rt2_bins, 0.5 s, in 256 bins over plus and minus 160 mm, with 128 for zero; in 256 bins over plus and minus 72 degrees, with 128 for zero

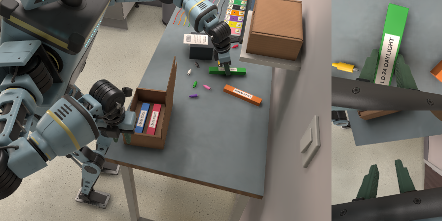R 347 -313 981, 5 11 -99, 100 3 6, 30. L 660 261 824, 30 4 -95, 14 -99 0, 29. Base. Camera 588 -846 1760, -13 65 -75, 98 19 0

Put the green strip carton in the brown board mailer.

0 128 128 128 128 128 128 186 73 114 190 128 129 141 197 128 128 128
